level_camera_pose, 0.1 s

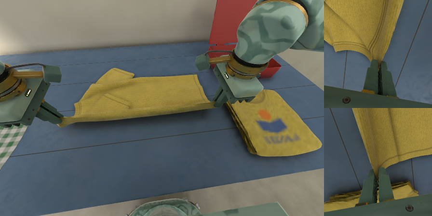R 167 277 221, 0 100 6, -13 -6 99, 5. L -289 277 165, -1 100 8, 13 8 -99, 3. Base. Head -7 54. Camera 351, 0 81 58, 100 0 0
R542569305500600506487494599005 L428569291499600508513508401003 B500500500 E500500

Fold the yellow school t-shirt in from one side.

R543574300500600503487497599007 L428574286499600504513504401000 E500499
